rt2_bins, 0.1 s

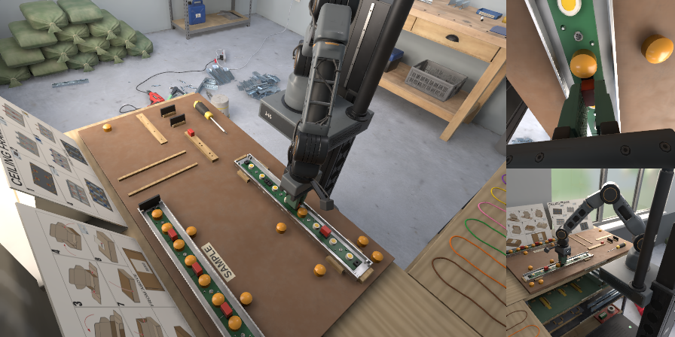R 394 299 59, 0 1 -100, 100 0 0, 13. Base. Camera 850 581 680, -50 -50 -71, -77 64 9

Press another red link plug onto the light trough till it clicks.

0 128 128 127 128 128 128 255 128 128 128
